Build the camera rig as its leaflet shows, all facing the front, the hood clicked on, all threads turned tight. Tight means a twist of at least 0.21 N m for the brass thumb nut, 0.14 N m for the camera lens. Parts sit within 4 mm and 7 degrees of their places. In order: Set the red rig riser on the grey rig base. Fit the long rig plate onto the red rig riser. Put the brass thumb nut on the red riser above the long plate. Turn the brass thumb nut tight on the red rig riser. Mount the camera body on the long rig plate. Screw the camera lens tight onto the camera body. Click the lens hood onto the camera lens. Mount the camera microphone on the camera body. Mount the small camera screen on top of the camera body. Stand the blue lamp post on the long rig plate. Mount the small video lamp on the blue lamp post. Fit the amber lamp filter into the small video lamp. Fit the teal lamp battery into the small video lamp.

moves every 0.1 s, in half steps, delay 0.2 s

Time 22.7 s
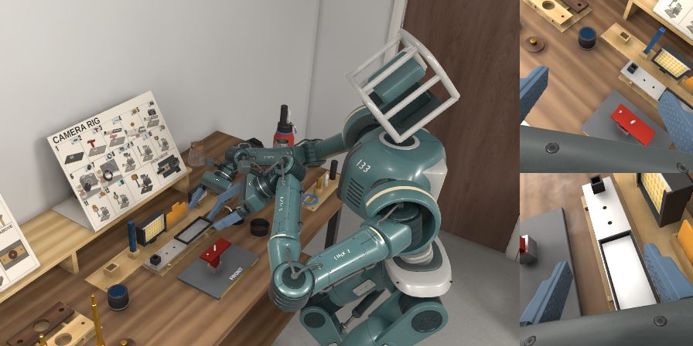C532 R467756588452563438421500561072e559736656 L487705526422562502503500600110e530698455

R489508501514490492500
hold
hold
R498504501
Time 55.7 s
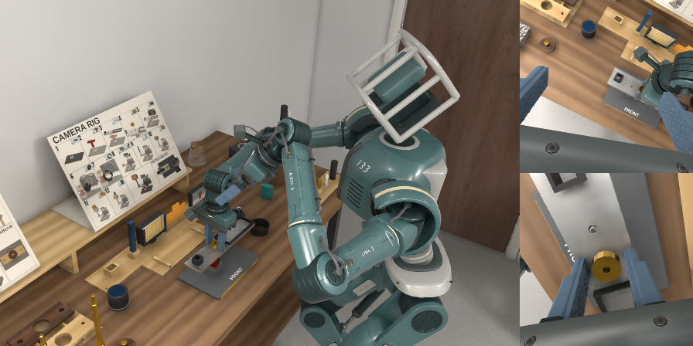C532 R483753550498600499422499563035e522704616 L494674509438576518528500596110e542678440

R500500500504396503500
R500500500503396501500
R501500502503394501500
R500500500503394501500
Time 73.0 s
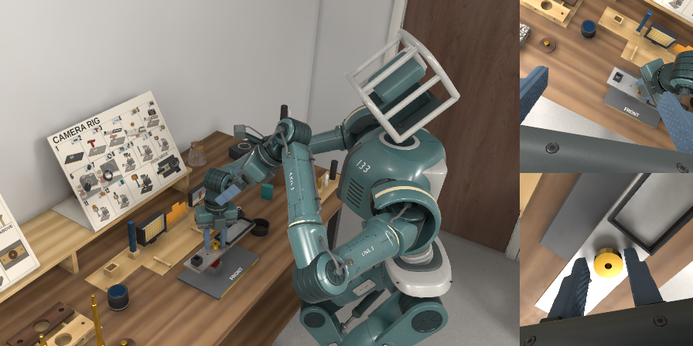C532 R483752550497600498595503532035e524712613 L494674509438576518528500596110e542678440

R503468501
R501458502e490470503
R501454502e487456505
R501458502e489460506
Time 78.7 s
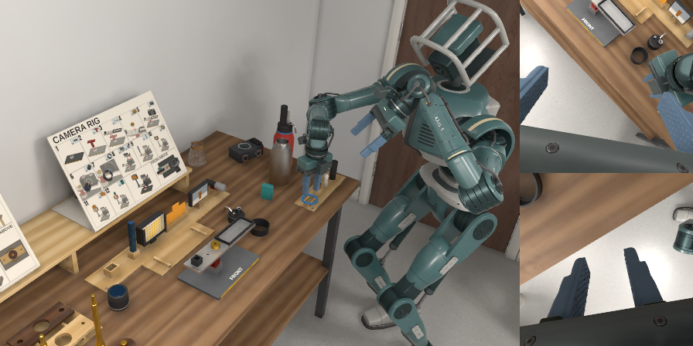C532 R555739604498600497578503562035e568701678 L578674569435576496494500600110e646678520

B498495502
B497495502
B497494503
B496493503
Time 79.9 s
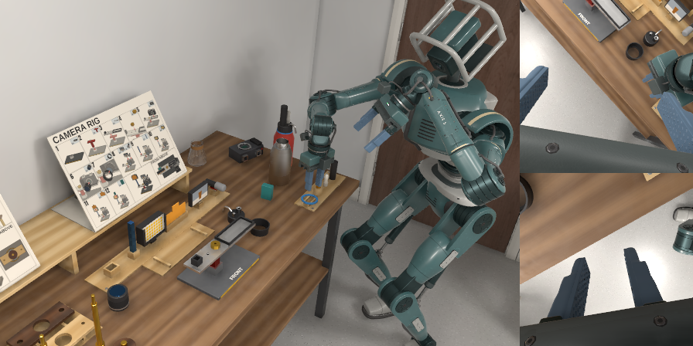C532 R557739611498600497577503564035e569701684 L581674576436576495492500600110e651678529

B495490504
B495491504
B495491504
B495491504
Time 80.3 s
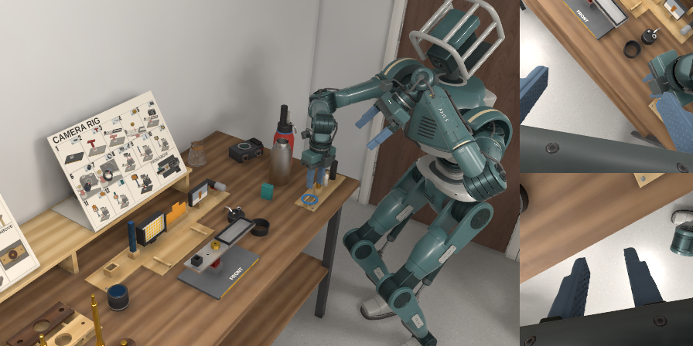C532 R559739614498600497576503565035e569701688 L583674580436576494490500600110e653678533

B495491504
B496491504
B496491504
B496492504
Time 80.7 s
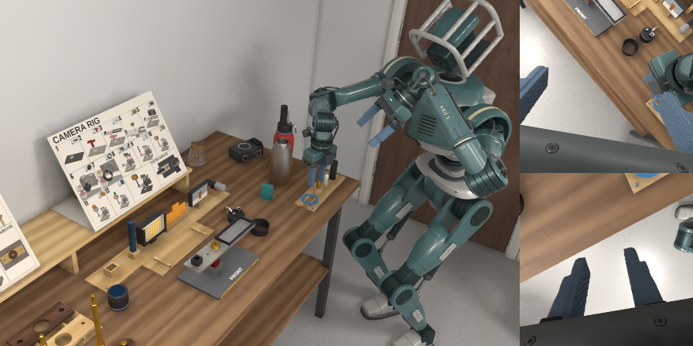C532 R560739617498600497575503566035e569701691 L585674583436576493489500599110e656678537

B496493504
B496493503
B497494503
B497494502
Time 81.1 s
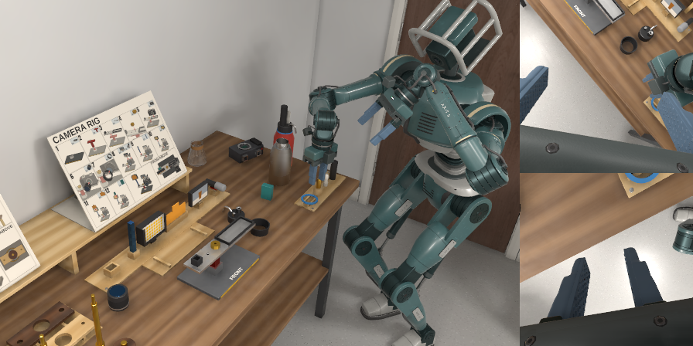C532 R561739620498600497574503567035e569701694 L586674586436576492488500599110e658678541

B497495502
B498496502
B499497502
B499498501
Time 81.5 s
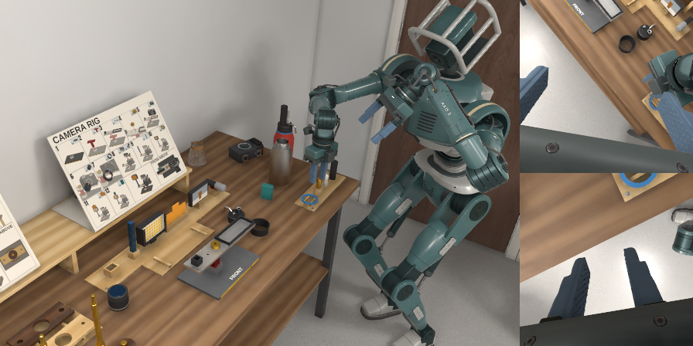C532 R561739622498600497574503567035e570701696 L587674588436576492487500599110e659678544

B499498501
hold
hold
hold
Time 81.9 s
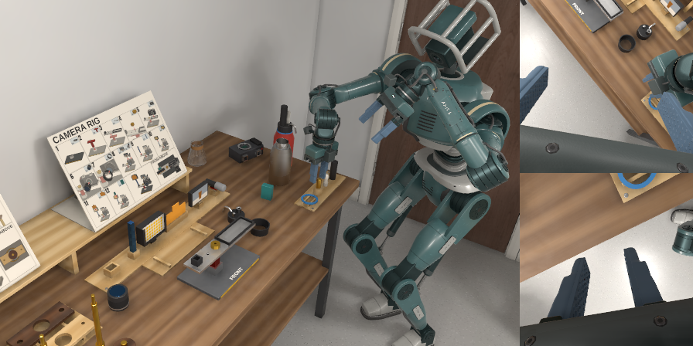C532 R562739622498600497573503568035e570701696 L588674588436576491487500599110e659678545

hold
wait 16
B499499501
B495495509
B487488523
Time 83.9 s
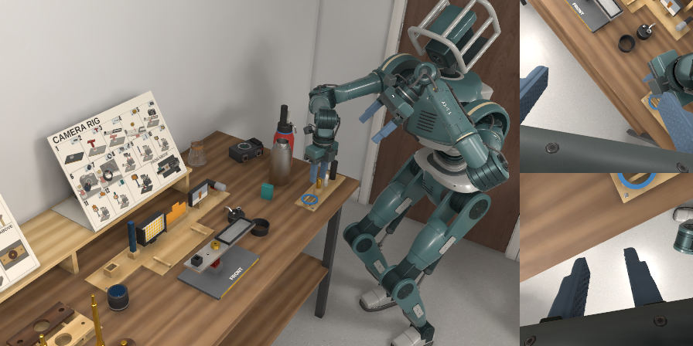C532 R562739622498600497573503568035e570701697 L588674588436576492487500599110e659678545

B478480538
B472474550
B467469558
B465466563
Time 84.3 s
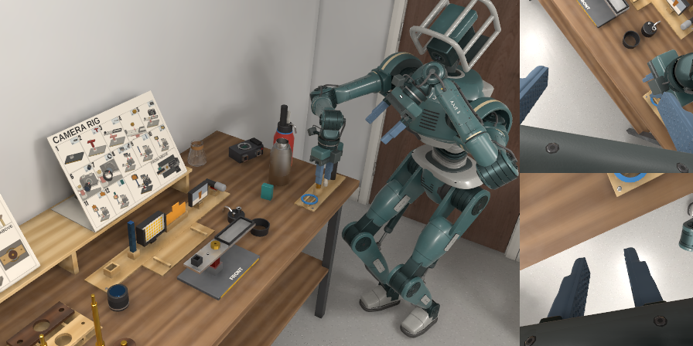C532 R566739622499600497570503571035e571701696 L593674589436576489482500598110e671678551

B465466564
B467468560
B471472552
B478478540
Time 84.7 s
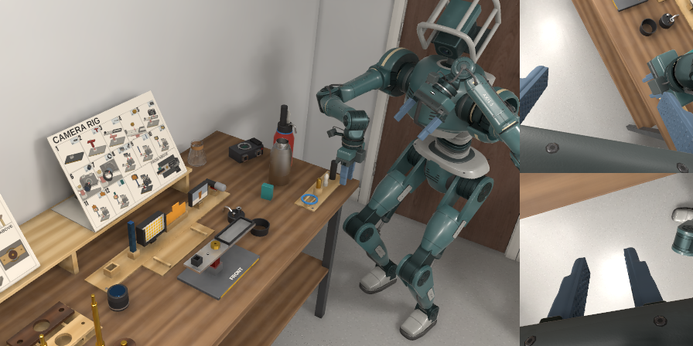C532 R587739622499600497555503584035e577701696 L621674596440576476463500593110e701678571

B485486527
B494494512
hold
hold
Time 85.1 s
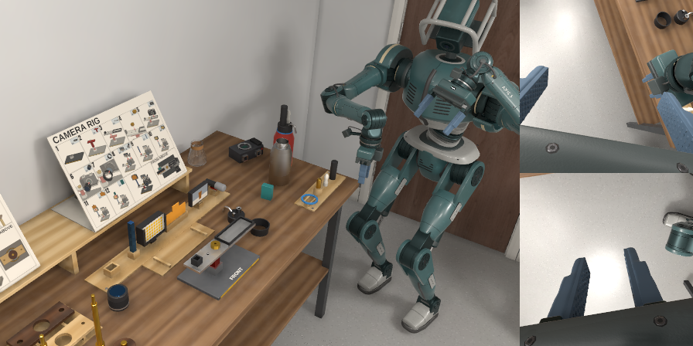C532 R600739625499600497544503590035e580701697 L637674603443576469451500587110e720678589

hold
hold
hold
hold
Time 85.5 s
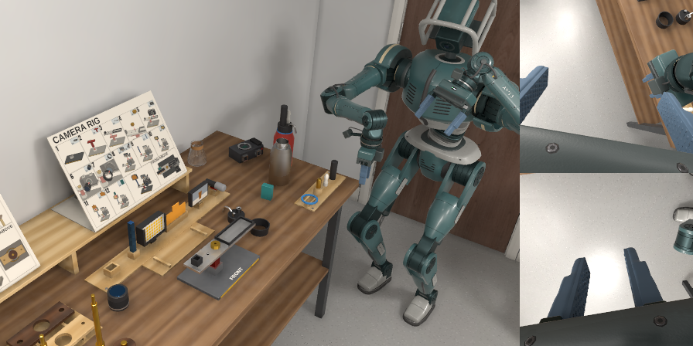C532 R600739624500600497543503590035e580701696 L637674602444576468451500587110e720678589

R487498509501492502540
R472494520504480503540e480482518
R446490534505464504540e465470535
R422486549507450505540e458474548
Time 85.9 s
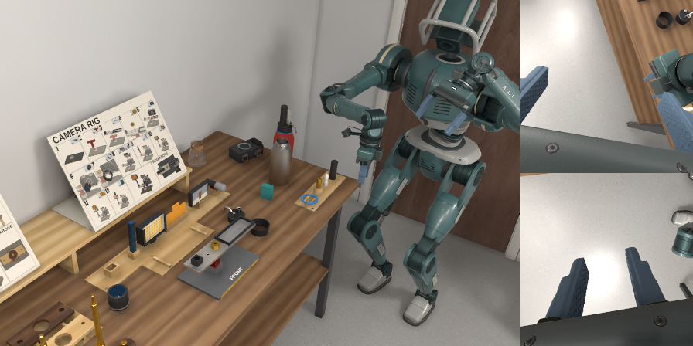C532 R599739626499600498539503592042e580701697 L637674602443576468451500587110e720678589

R405484560507438505540e452474562
R397482565506432503540e451464570
R395480566506430503536e456464574
R395482566505430502500e464476572
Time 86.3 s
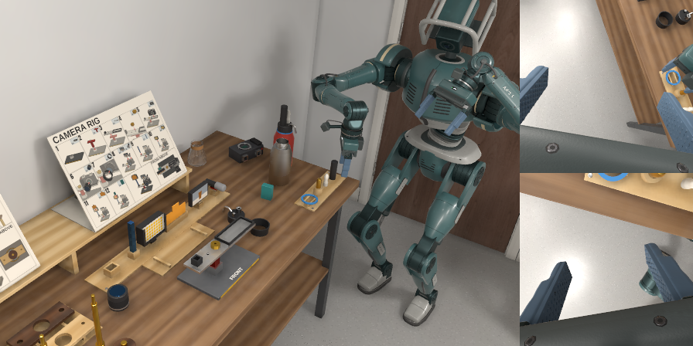C532 R584736635496600501507500600074e571695707 L637674603443576468451500587110e720678589

R398484567506430499500e471484568
R396480568506430499500
R399480571505432497500
R401480574504432495500
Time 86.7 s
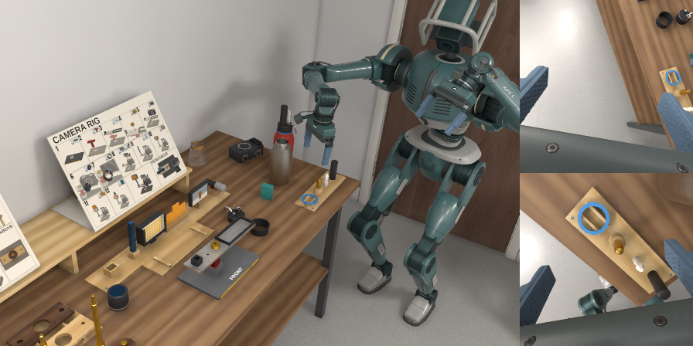C532 R562732650494600502457496590110e563689723 L637674603444576468451500587110e720678589

R404482575503432494500
R404484575502432492500
R403492573501432493500
R403500573499432494500
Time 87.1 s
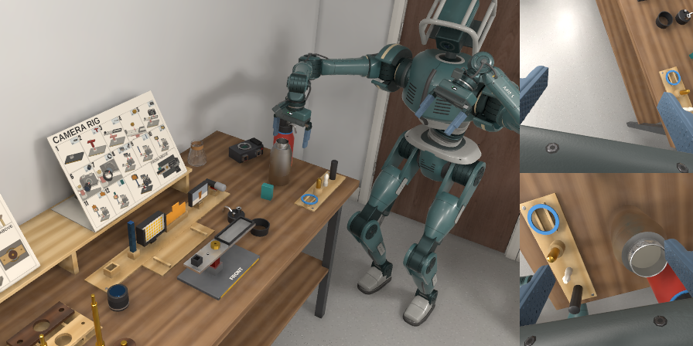C532 R538727669497600502415496552110e560686737 L637674603443576468451500587110e720678589

R405514572496432497500
R410530574495432498500
R423548576496432502500
R437564577500434504500
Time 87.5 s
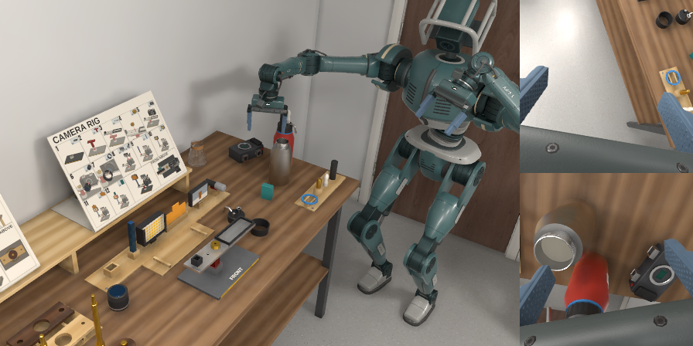C532 R517729685500600500400500505110e559686745 L637674603443576468451500587110e720678589

R458578577502438504500
R478586576504442503500
R498586572504448503500
R511578562505456502500
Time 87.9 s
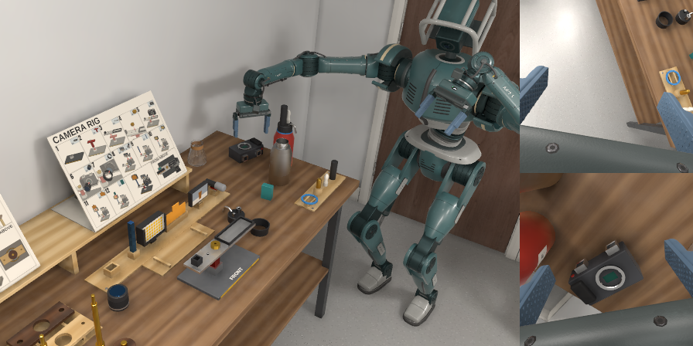C532 R506741700499600499407499464110e559690754 L637674603443576468451500587110e720678589

R515558544504470500500
R512536526502482499500
R507516510502492499500
hold
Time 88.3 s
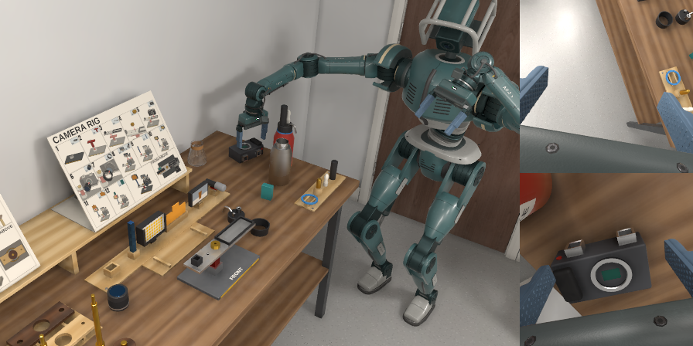C532 R507758714497600502424499435110e561695765 L637674603444576468451500587110e720678589

hold
hold
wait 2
R501506502
R503514501
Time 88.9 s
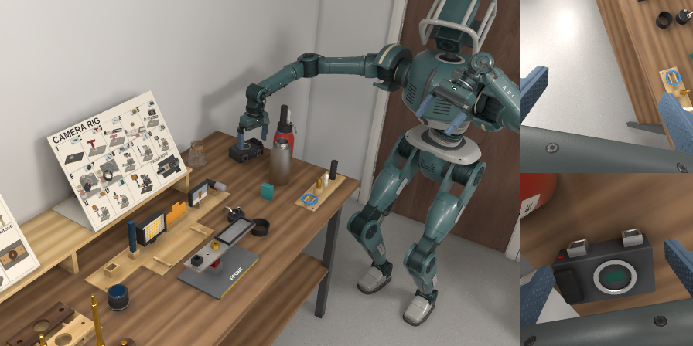C532 R508759714498600503426500433110e561696766 L637674603444576468451500587110e720678589

R504528500498502501500
R504540498
R503550501500502500500
R501552502
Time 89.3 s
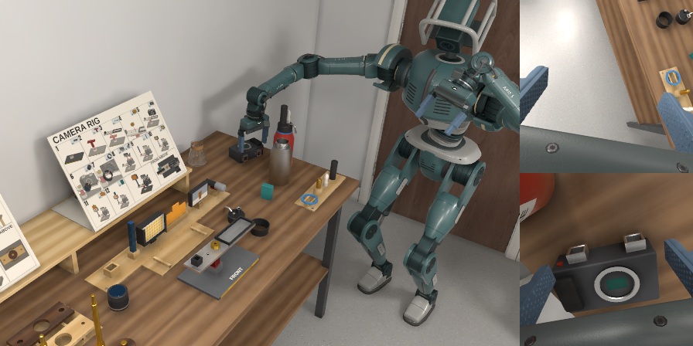C532 R509763714497600502425499434110e562697766 L637674603444576468451500587110e720678589

R501546502
R500536500
R499522498
R498512501
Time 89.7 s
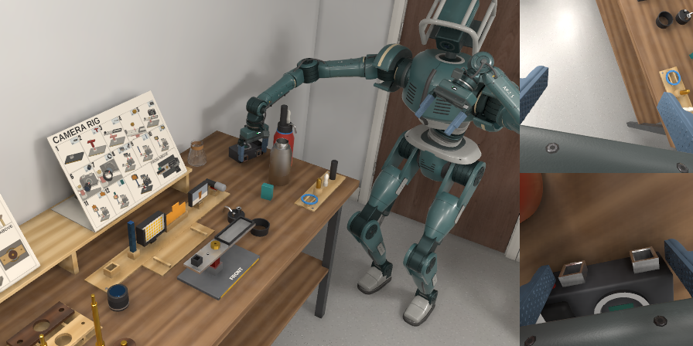C532 R509774715497600503425500434110e562701765 L637674603444576468451500587110e720678589

hold
R500502500
R502500499500500500465
hold
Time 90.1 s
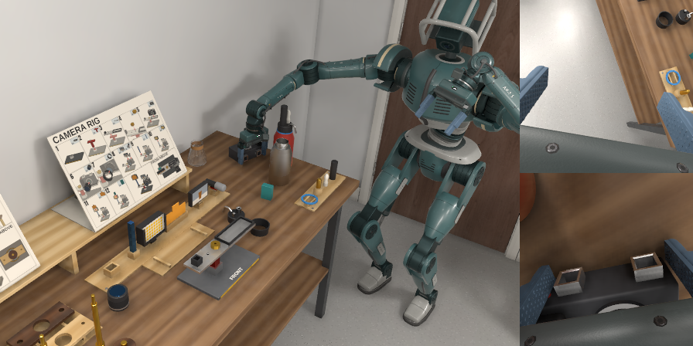C532 R509776715497600503425500434110e562702764 L637674603444576468451500587110e720678589

hold
hold
hold
hold
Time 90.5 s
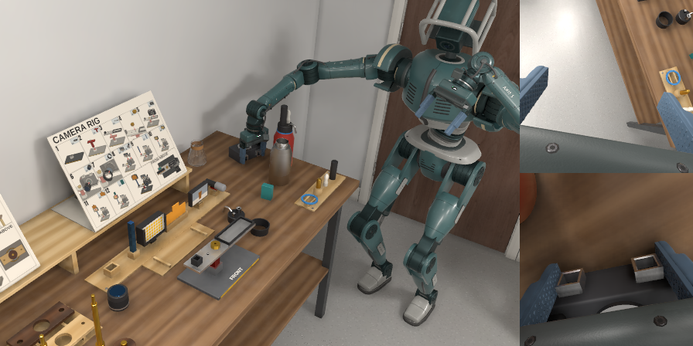C532 R509776715497600503425500434092e562702764 L637674603444576468451500587110e720678589

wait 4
R498498501
hold
hold
hold
R499494498
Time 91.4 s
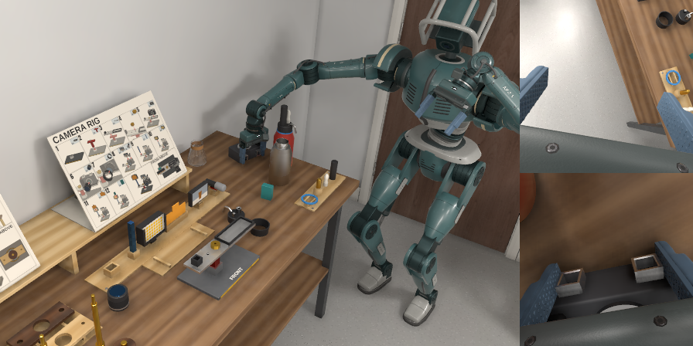C532 R509776715497600502425500434092e562702764 L637674603444576468451500587110e720678589

R499486498
R499470498
R500454496496500502500
R500432484489500501500
R499416469479502500500
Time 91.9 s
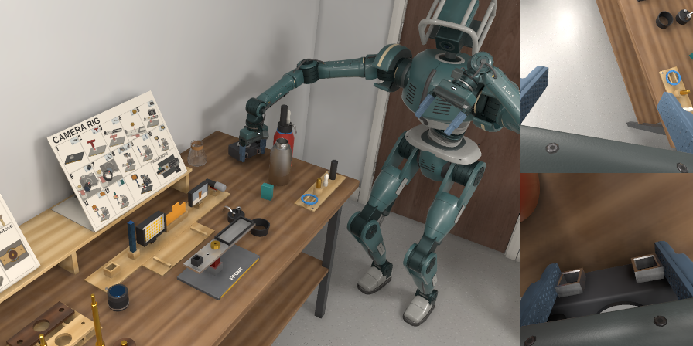C532 R509773714498600501425499434092e562701764 L637674603444576468451500587110e720678589

R497402449464502501500
R499394435453500501500
R501388427448500501500
R506386424447500504500
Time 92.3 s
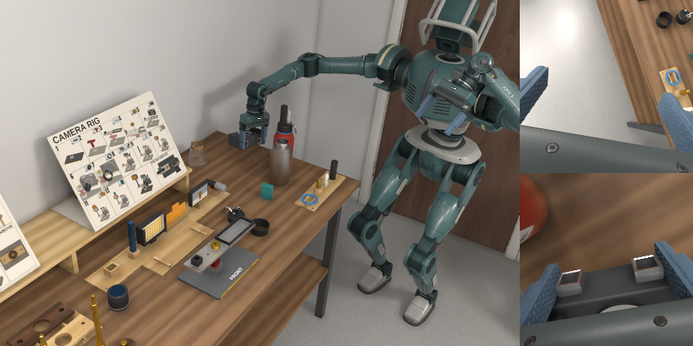C532 R508755706497598480424485437092e562697769 L637674603444576468451500587110e720678589

R513386420448502505500
R520390419448502505500
R528396414447504504500
R536402412446504502500
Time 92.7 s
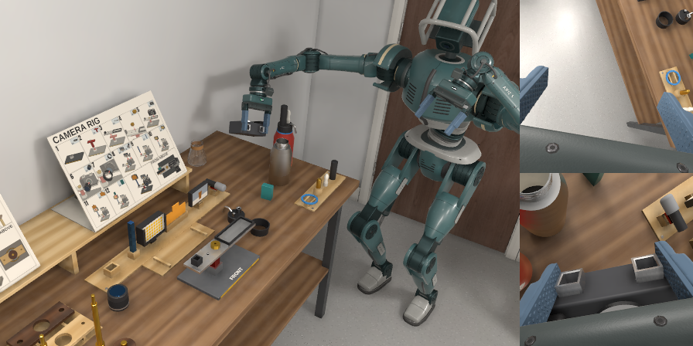C532 R509734691495585448424463446092e564694774 L637674603444576468451500587110e720678589

R549410410446506497500
R560422410449508494500
R572434411449508487500e501512497
R582444412450506479500e499510494
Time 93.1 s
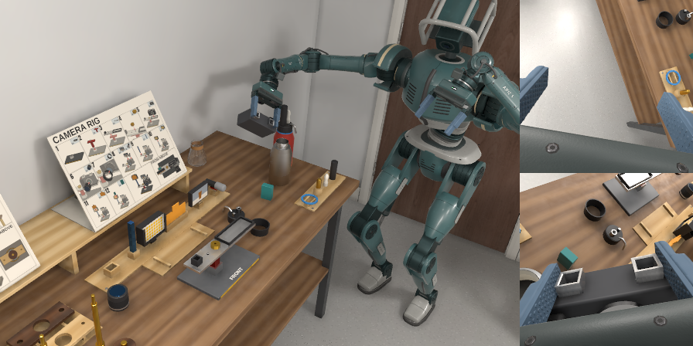C532 R518711669492554416423443471092e565695776 L637674603444576468451500587110e720678589

R591458416452504471500e498518488
R598470421456502465500
R604486428459500458500
R607498433464496454500
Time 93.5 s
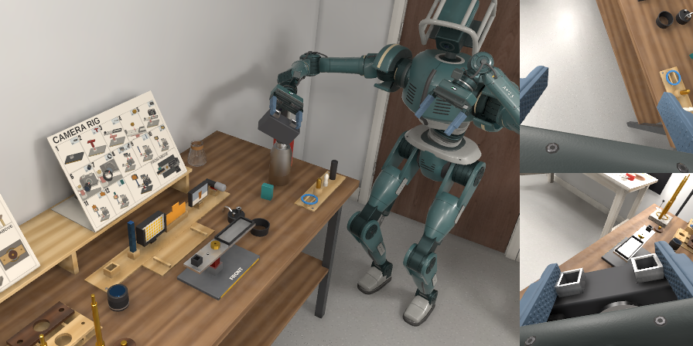C532 R536700651494522403413451495092e564698775 L637674602444576468451500587110e720678589

R611512440471494454500
R612522446480492459500
R614528454487492464500
R613534461494496469500
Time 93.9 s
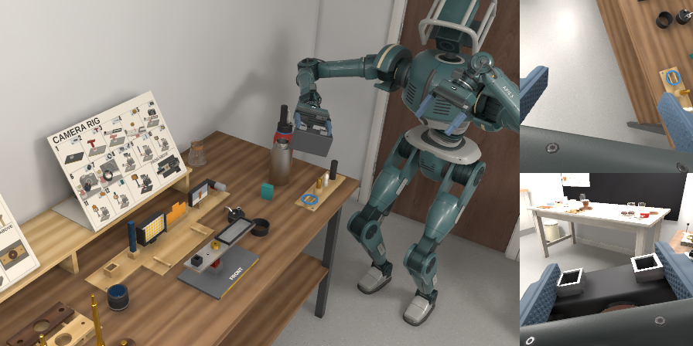C532 R555701638499499400402478501092e563702767 L637674603444576468451500587110e720678589

R611538469503504471500
R609544475511512474500
R606556481524522478500
R600564487535532481500
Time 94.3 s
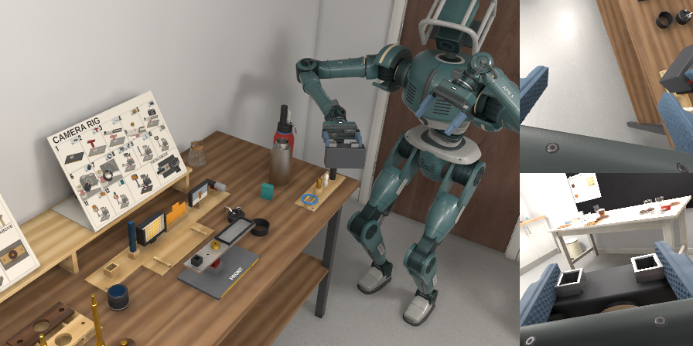C532 R579708628499494400400503501092e560697754 L637674603444576468451500587110e720678589

R600566496544538485500
R600562505549540489500
R595544512549538494500
R587528519544534497500
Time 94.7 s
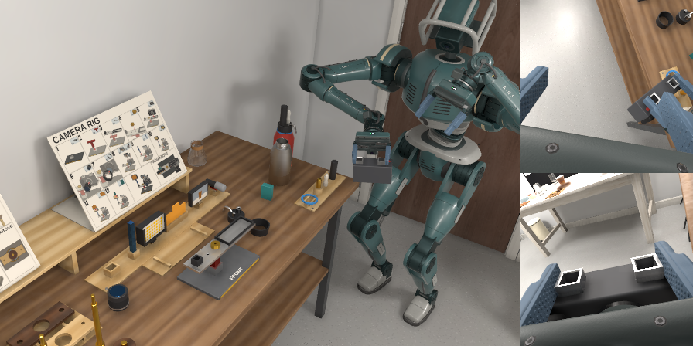C532 R602722625478519404404513525092e562694728 L637674603444576468451500587110e720678589

R564512518529524498500
R541504512517514498500
R518498504
R504496500501504497500
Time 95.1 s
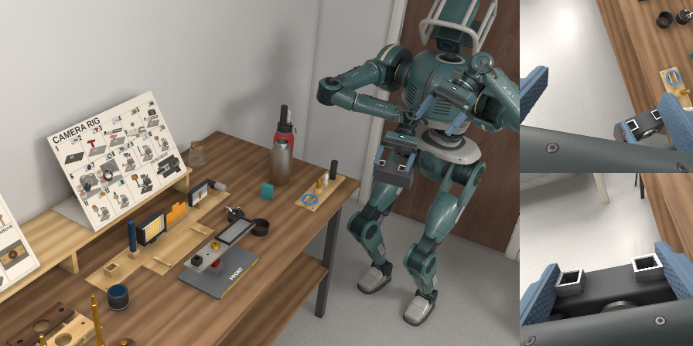C532 R621729629458547423413503549092e576694700 L637674602444576468451500587110e720678589

R500496500499502498500
hold
hold
R500498500 B501501499
B501502498
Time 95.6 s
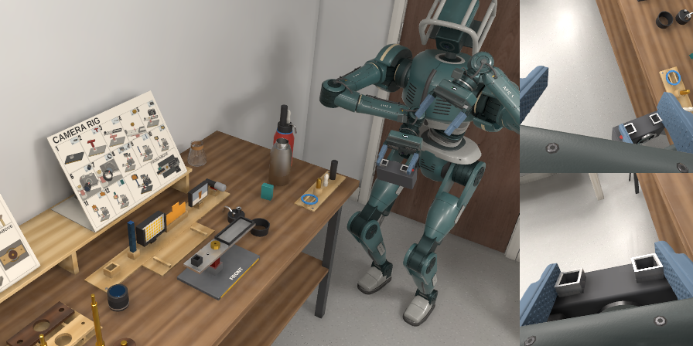C532 R623729629456550426415502552092e578695697 L637674603444576468451500587110e720678589

B501504497
B502505496
B502507494
B503508493
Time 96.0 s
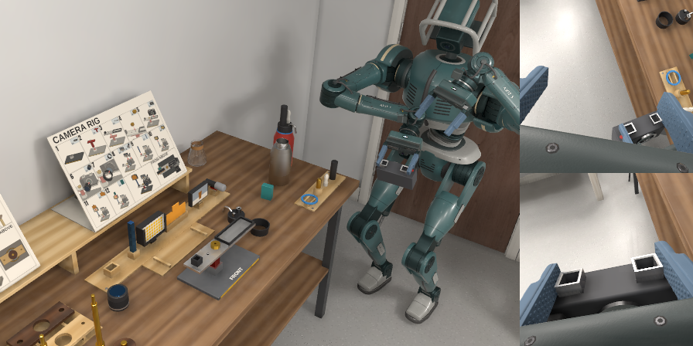C532 R623729628455550426415502553092e578695697 L637674602443576469452500587110e719678588

B503509491
B504511490
B505513489
B505514488
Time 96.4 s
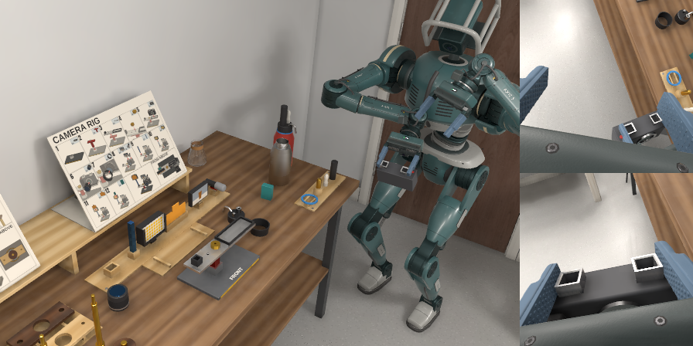C532 R622729626453550427416502555092e579695696 L636674599443576470454500589110e718678584

B505515487
B506516486
B507517484
B507519483
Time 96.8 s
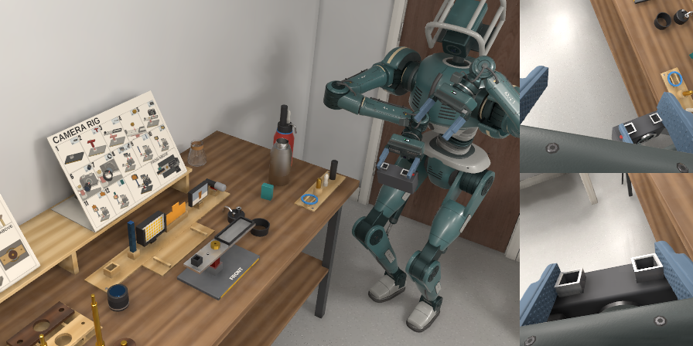C532 R622729623451550429419502558092e581695694 L634674595442576472457500590110e716678577

B507521482
B508522481
B508523479
B509524478
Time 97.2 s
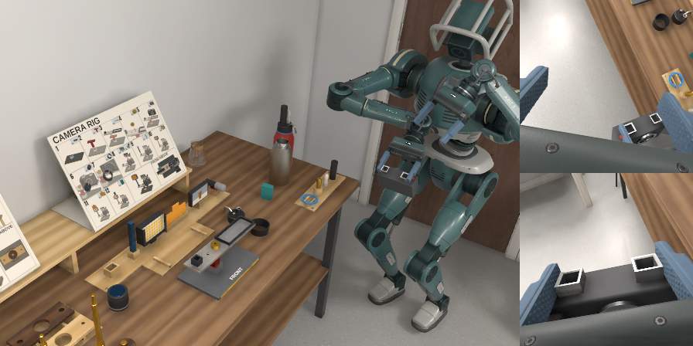C532 R621729618447550431422502562092e584695692 L631674590440576475462500592110e712678568

B509525477
B510526477
R500498500 B510527476
B511529475
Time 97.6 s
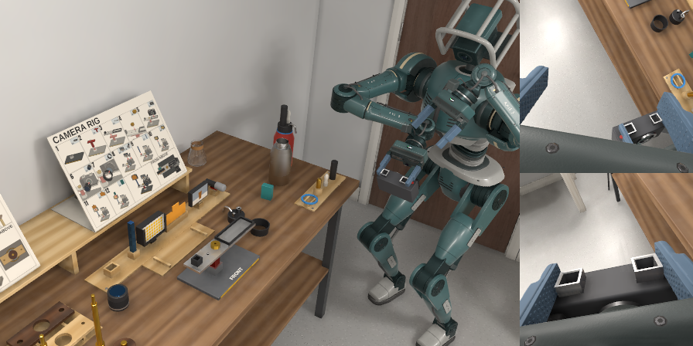C532 R619729612443550435426502567092e587695688 L628674583439576480468500595110e707678556

B511530473
B512531472
B512531472
B512532471
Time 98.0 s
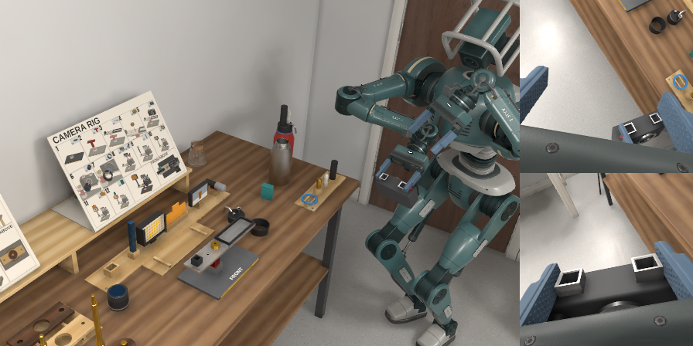C532 R616729605438550440432502573092e590695684 L623674576437576484476500597110e700678543

B512533470
B513534469
B514535469
B514536468
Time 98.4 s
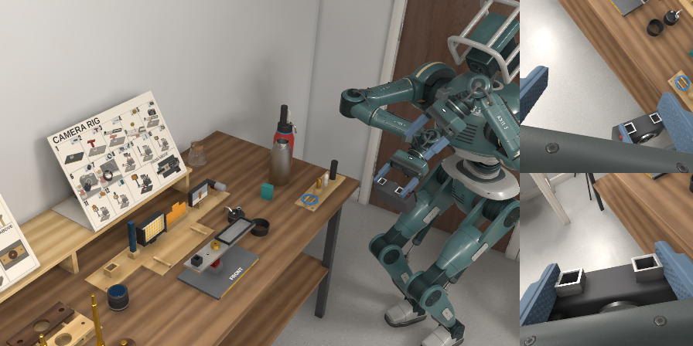C532 R613729599433550445437502578092e594695678 L617674569436576489483500599110e690678528

B514536468
B514537467
B514538466
B514538466
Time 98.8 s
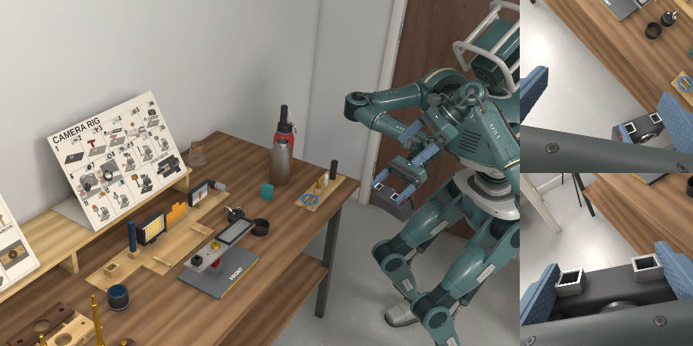C532 R607729590428550452446502584092e597695672 L608674560435576496494500600110e679678513

B515539465
B515539464
B515540464
B515540464
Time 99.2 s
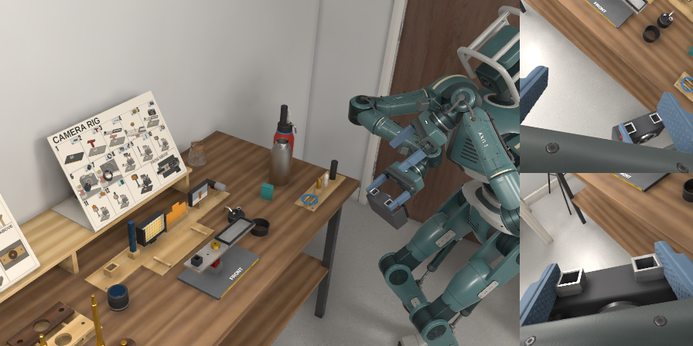C532 R601729582423550460455502589092e599695665 L599674552435576503504500600110e664678499

B516541464
B516540464
B516541464
B516541463
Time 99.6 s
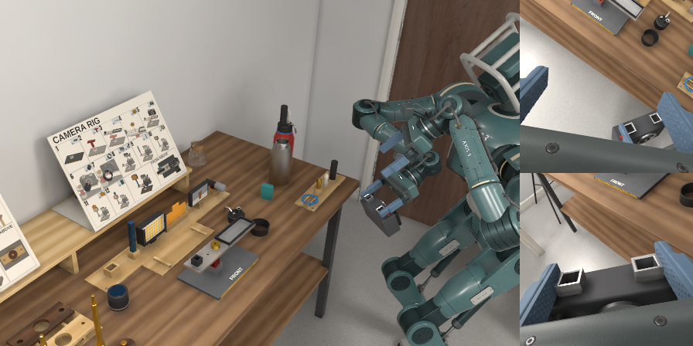C532 R594729575419550469465502594092e601695657 L589674545436576510515500599110e648678485

B516541463
B515541463
B515541464
B516541463
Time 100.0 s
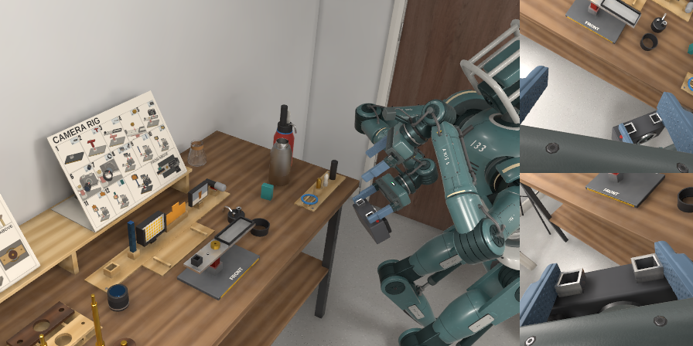C532 R586729568416550478476502597092e602695649 L578674539438576517526500597110e629678473

B516540463
B516540463
B515541464
B515540465
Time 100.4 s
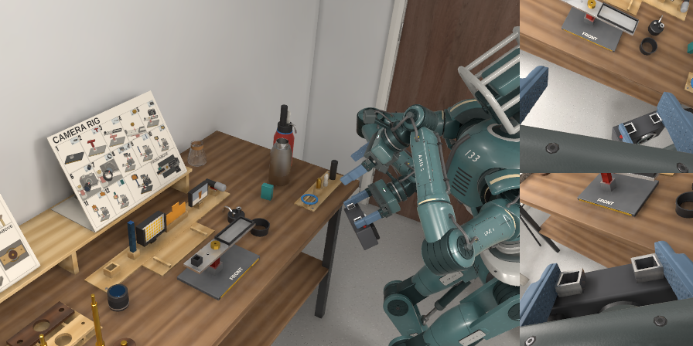C532 R577730563414550488487502599092e603695641 L566674535440576524537500593110e610678463

B515540464
B516540464
B515539465
B515539466
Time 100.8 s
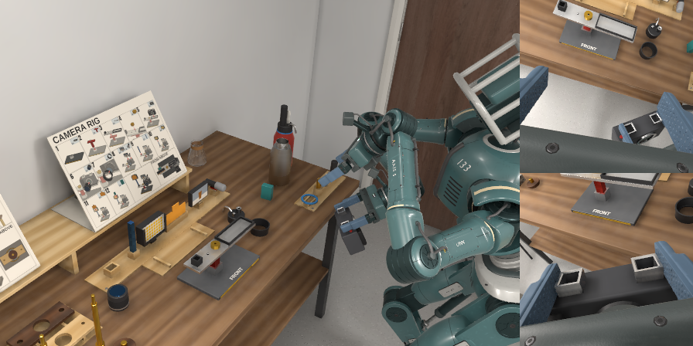C532 R570729558413550496496502600092e602695634 L556674532442576529545500589110e590678455

B515538466
B514538466
B514537466
B514536467
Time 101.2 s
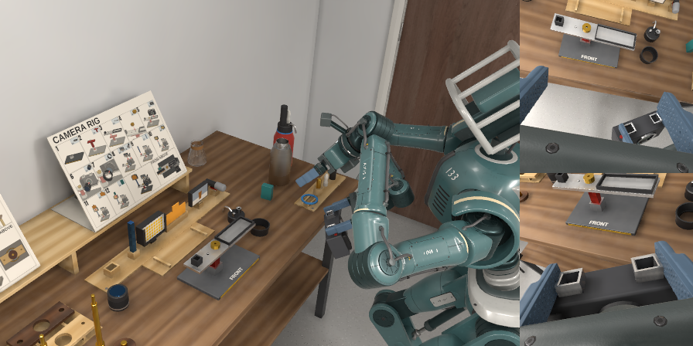C532 R559729554414550506508502600092e600695626 L542674530446576536556500583110e570678450

B514535468
B513535469
B513534470
B512533470
